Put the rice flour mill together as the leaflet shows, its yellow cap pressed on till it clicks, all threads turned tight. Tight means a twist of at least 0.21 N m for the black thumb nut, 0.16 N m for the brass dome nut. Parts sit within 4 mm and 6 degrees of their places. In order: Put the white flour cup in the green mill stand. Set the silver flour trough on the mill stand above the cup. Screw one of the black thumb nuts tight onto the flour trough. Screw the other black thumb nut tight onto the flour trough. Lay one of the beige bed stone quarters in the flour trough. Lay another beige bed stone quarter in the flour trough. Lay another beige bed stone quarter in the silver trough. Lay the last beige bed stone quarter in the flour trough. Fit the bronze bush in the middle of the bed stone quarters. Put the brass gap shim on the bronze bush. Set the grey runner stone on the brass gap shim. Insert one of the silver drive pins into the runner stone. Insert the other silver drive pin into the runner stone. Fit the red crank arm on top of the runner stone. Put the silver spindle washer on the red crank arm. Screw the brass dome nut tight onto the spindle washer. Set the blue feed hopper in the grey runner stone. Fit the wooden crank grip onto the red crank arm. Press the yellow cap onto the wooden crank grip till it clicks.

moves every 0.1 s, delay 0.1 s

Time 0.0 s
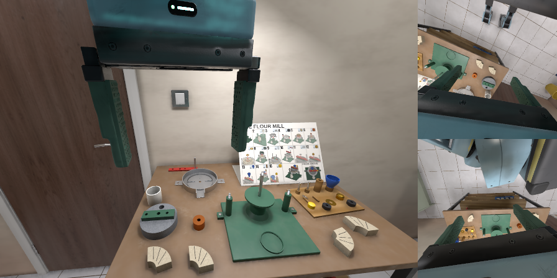C520 R567517267500600500404500472110e620492219 L492518287500600499404500472110e430493254 E484520

hold
R500497499e509503514 L500497499e500504506
R500490498e519505534 L500489499e502507515
R501482499501500500500e520500541 L501480500501500500500e504500513
R501476500e513492534 L501475500e505486503
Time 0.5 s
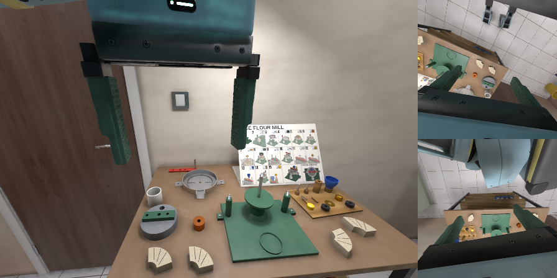C520 R567516267500600501404500472110e623496227 L492517288500600500404500472110e430498257 E484520

R501474499e507486526 L500473498e505479497
R500477499e504484519 L500477499e503479496
R499483501e504484514 L500485501e500482498
R499492504499500500500e503487509 L500494503499500500500e497488500
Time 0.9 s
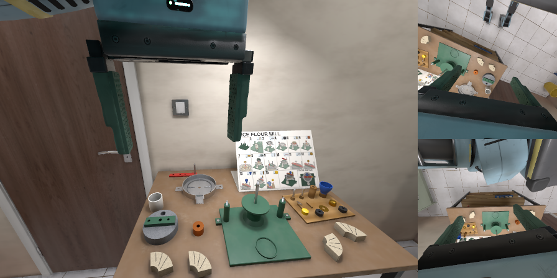C520 R566516271499600501404500472110e626501242 L491517291500600501404500472110e431500261 E484520

R499500503e502495505 L499501503
hold
hold
hold
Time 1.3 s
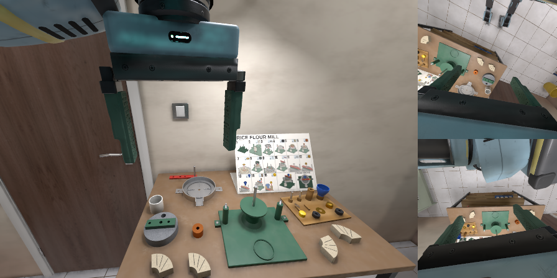C520 R566519273499600500404500472110e627502246 L491520293500600499404500472110e430501263 E484520

hold
L500500500
R501500501500501500500
R503501502500503501500
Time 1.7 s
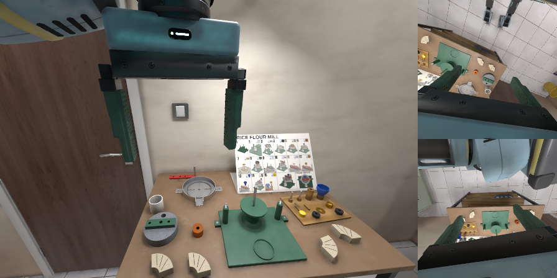C520 R566519273499600500404500472110e627502246 L491520293500600500404500472110e430501262 E484520

R504501502500505501500
R505502503500507502500e504504496
R506502504500508503500e505506495
R507503505500510503500e506508495
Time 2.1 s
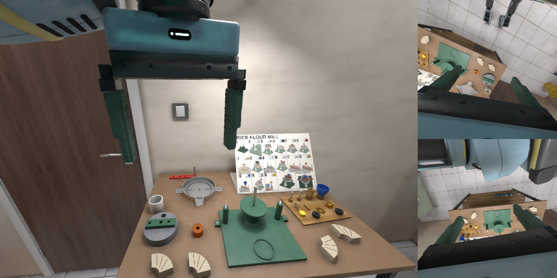C520 R567519274497600500402497481110e628503245 L491520293500600500404500472110e430501262 E484520

R508504506500512504500e507509496
R509505506500514504500e509510495
R511506507499515505500e509512495
R511507508499516505500e509514496
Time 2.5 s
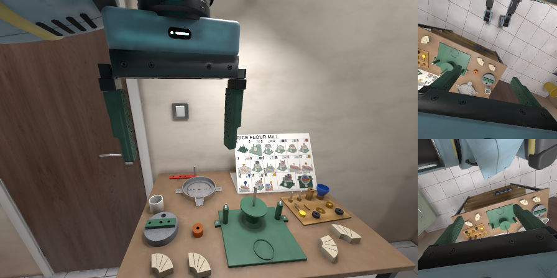C520 R571522277491600501400491500110e631507244 L491520293500600500404500472110e430501262 E484520

R512508509499518506500e509515496
R512509509498519506500e510516496
R512511510497519506500e510518498
R512512511496520507500e510519499
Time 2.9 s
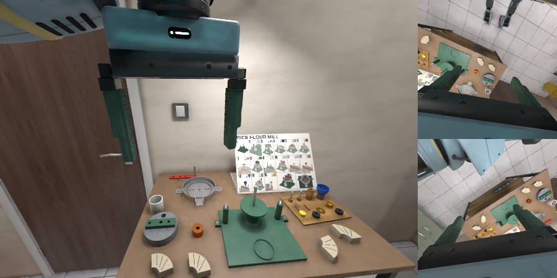C520 R576525281483598501405483527110e635514242 L491520293500600500404500472110e430501263 E484520

R511514512496521507500e510521500
R510515512495521507500e509521501
R509516513494521507500e508522503
R507517514493521507500e507522505
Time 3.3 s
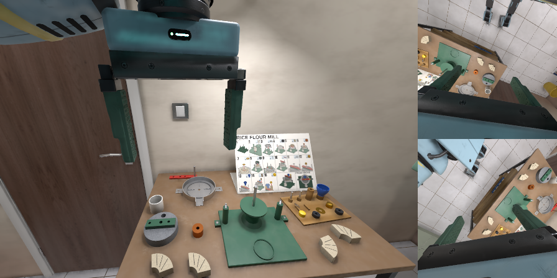C520 R581532286473596501421477556110e640523242 L491520293500600500404500472110e430501263 E484520

R505519515492520506500
R503520515492520506500e506524508
R500521515491520506500e505525511
R497521515490519505500e503522513
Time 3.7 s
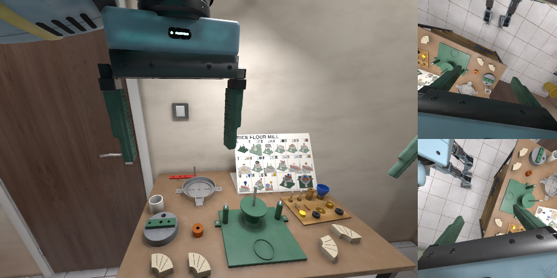C520 R582540292463593499444479580110e643533245 L491520293500600500404500472110e430501262 E484520

R495521516490519504500e501520515
R492521516489518503500e500520517
R489521515489517502500e498518520
R486521515489517501500e497516521
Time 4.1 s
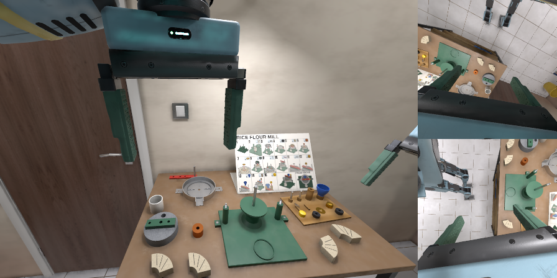C520 R579550299457590495470491595110e643543251 L491520293500600500404500472110e430501262 E484520

R484519514489517501500e497513520
R483519514489516500500e495511521
R481518513490515498500e493509522
R480517512490514497500e492507524
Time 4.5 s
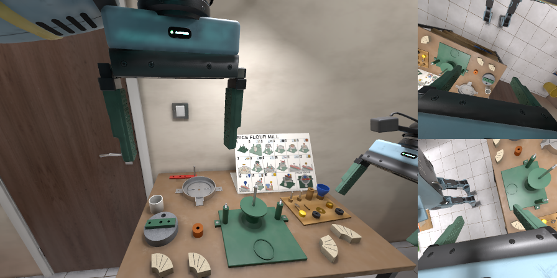C520 R572558305456589491494507600110e642549260 L491520293500600500404500472110e430501262 E484520

R479516511491514496500e491503522 Le499499499
R479516510492514495500e491500522
R478515509492515493500e490497523
R479514508493515492500e489494521 Le499498499
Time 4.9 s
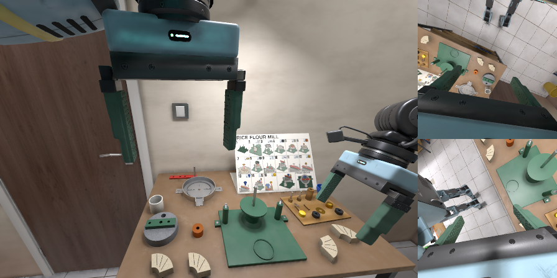C520 R563566310460591488516520597110e638551270 L491520293500600500404500472110e430501263 E484520

R482513507494514492500e490493519
R484512506495513492500e489492517 Le500501499
R485511506496513492500e490490516
R487510506497513492500e490489514 Le501503502
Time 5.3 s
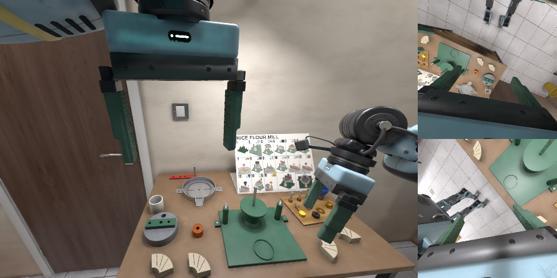C520 R555571313469594488538524589110e633548278 L491520293500600500404500472110e430501262 E484520

R488509505498513492500e490488511
R490509505499513492500e489488511
R493508505500512492500e491486508
R495508504500511492500e492487507
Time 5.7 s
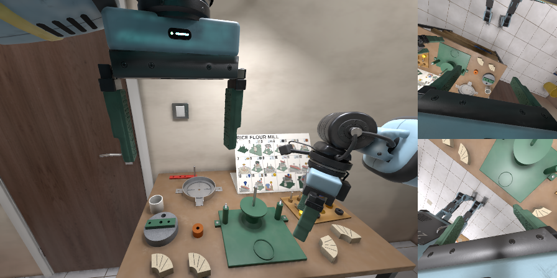C520 R550575315479597490558520579110e628543284 L491520293500600500404500472110e430501263 E484520

R496506504501511492500e490487508
R497506505501511493500e492488506
R498505505501510494500e493487504
R500505504502509494500e494489503
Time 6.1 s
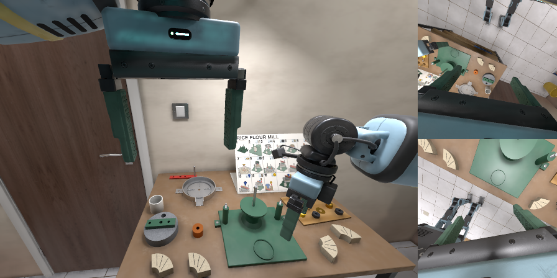C520 R549578317489599494572512568110e625537287 L491520293500600500404500472110e430501263 E484520

R500504503502508495500e495488501
R501503503502507495500e495491502
R501501503502506496500
R501501503501505497500e497494501
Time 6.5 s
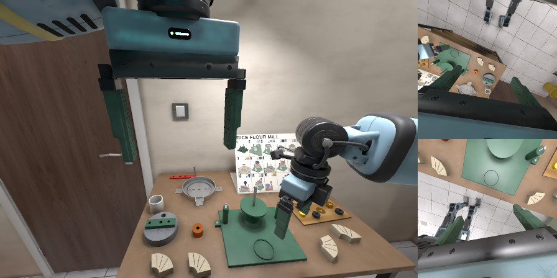C520 R549579319497600498580504559110e622532288 L491520293500600500404500472110e430501263 E484520

R501502502501504498500
R501501501501503498500
R501501501
R500500501500501499500e500496499
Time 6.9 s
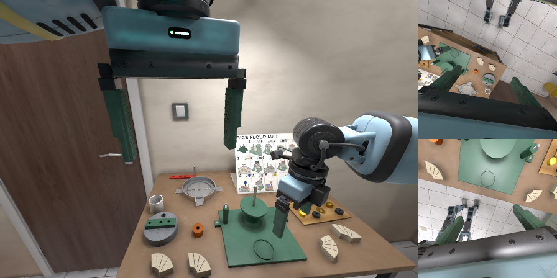C520 R549580319500600500583500555110e621531288 L491520293500600500404500472110e430501263 E484520

R500500500500501500500
hold
hold
hold
B502498499
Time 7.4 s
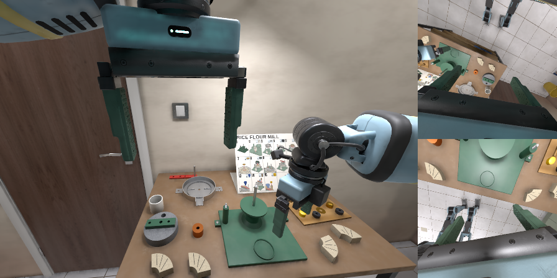C520 R550579319500600500584500554110e621530288 L491520293500600500404500472110e430501262 E484520

B507493495
B514486490
B521480485
B526474481
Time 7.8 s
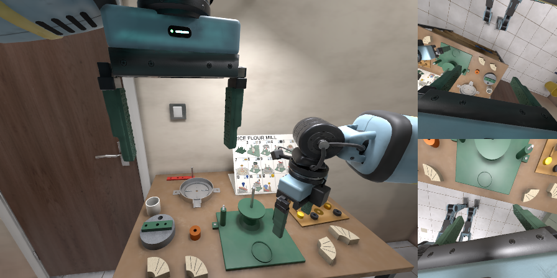C520 R550579319500600500584500554110e622530289 L491519293500600500404500472110e431501263 E484520

B530470478
B533467476
B535465475
B534465475
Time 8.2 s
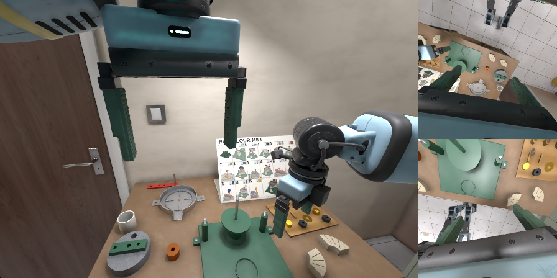C520 R550579319500600500584500554110e621530288 L491520293500600500404500472110e430501263 E484520

B532467476
B529471478
B526475481
B520480486
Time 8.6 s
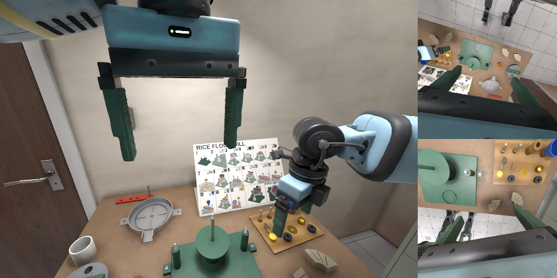C520 R549580319500600500584500554110e621530288 L491520293500600499404500472110e430501262 E484520

B514486490
B507493495
hold
hold
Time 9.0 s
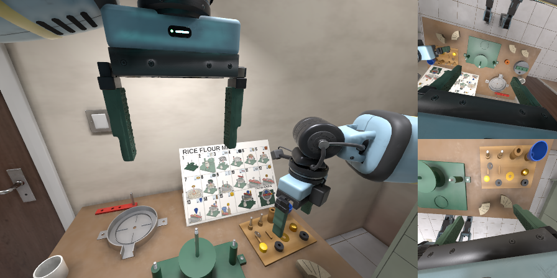C520 R549580319500600500584501554110e620530287 L491520293500600499404500472110e430501262 E484520

hold
hold
hold
hold
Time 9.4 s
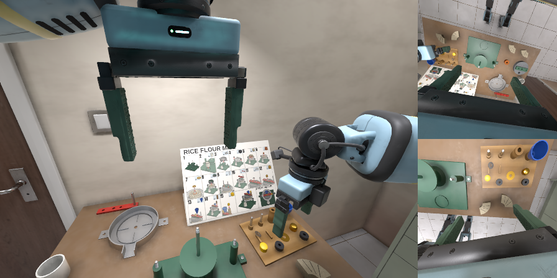C520 R550579319500600500584500554110e621530288 L491520293500600500404500472110e430501263 E484520

hold
R501500499500502500500 L498501500500499500500
R505500498500510500500 L489510503500492500500e486497495
R511500497500520500500 L477520506500483500495e472498492
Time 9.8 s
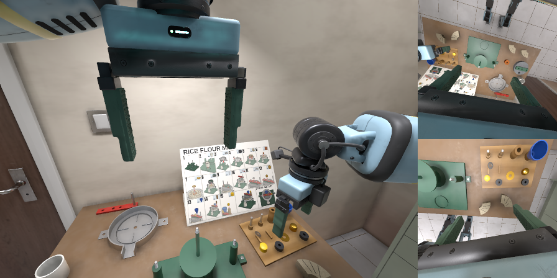C520 R550579319500600500585500553110e621530288 L491520293500600500404500471110e430501263 E484520

R514499495500528499500 L466527507500475500500e463505493
R516499494500532499500e512511490 L460533508500470500497e459512495
R517500494500533499500e512516491 L457535510500468500500e458514493
R517501495500532499500 L457535510500468500497e460513490
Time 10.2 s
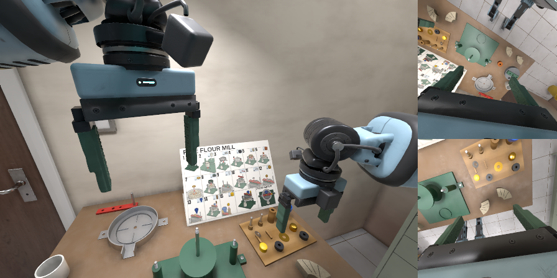C520 R556579317500600501598499518110e626532284 L477531296500600500420500440102e415503260 E484520

R514503495500527499500 L457535510500468500500e463514489
R510504496500521500500 L457535510500468500497e466514488
R505506498500511500500 L458535510500469500500
R502506500 L458535510500469500497
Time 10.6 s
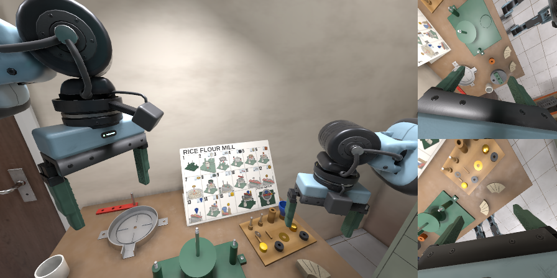C520 R562580315501600501597499477110e630537280 L458547300500600500457500410096e399509255 E484520

R501505500 L457536510500468500500
R500502500499500500500 L457535510500468500497
L457535510500468500500e478515487
L458535510500468500497e480514487
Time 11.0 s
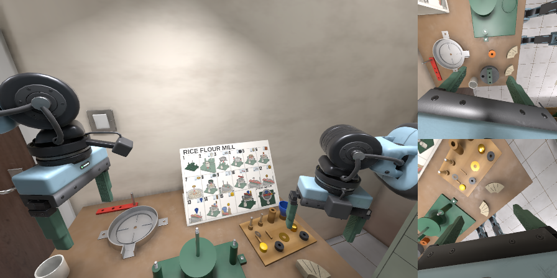C520 R562582315501600500597499474110e630538280 L440563304500600499504499400090e387517250 E484520

L458535510500468500500e482514488
L458535510500469500497
L457536510500468500500
L457535510500468500497
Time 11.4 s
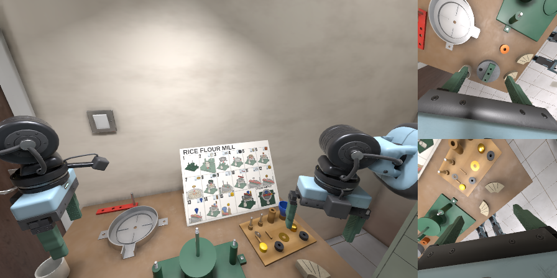C520 R562582315501600500597499474110e630538280 L421578309500600499550499414084e379524245 E484520

L457535510500468500500
L458535510500469501500
L460533509500470501500
L464531508501472500497
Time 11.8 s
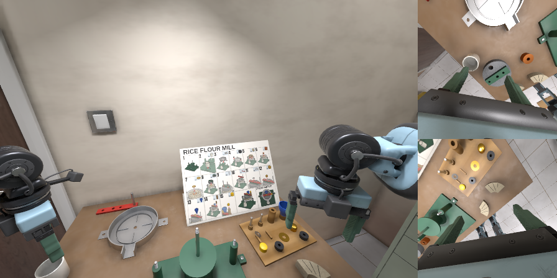C520 R562582315501600500597499474110e630538280 L403594313501600499585499447081e374532242 E484520

L475524506501481500500e497509499
L486518504500490500500e500504501
L495511502500496501500
L499507500
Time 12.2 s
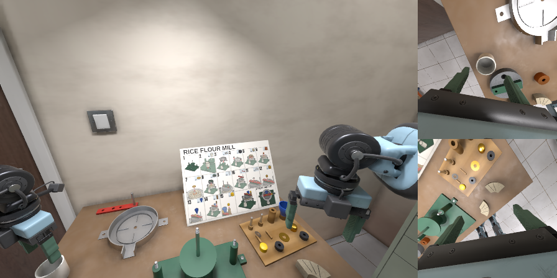C520 R562582315501600500597499474110e630538280 L391605315501600499597499475078e372536242 E484520

L500503500
hold
hold
hold
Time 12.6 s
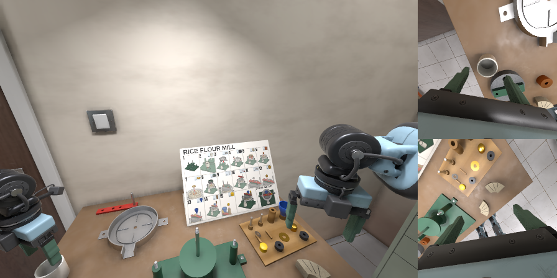C520 R562582315501600500597499474110e630538280 L391607315500600499597500476078e372537242 E484520

hold
E505509
E519533
E538564
E552587
E555591
